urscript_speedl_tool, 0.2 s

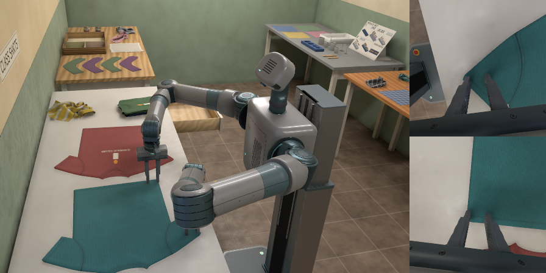R -192 1008 1397, 0 100 0, -97 0 -24, 32. L -8 1009 1082, 0 100 0, -97 0 -24, 32. Base. Camera 1805, 2 49 87, 100 -4 0

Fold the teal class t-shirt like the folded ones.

speedl(in_tool([0.000, 0.000, 0.015, 0.00, 0.00, 0.00]), a=5) # right
rq_move(191) # right
speedl(in_tool([0.004, 0.001, 0.013, 0.00, 0.00, 0.00]), a=5) # left
rq_move(191) # left
set_base([0.000, 0.000, 0.00])
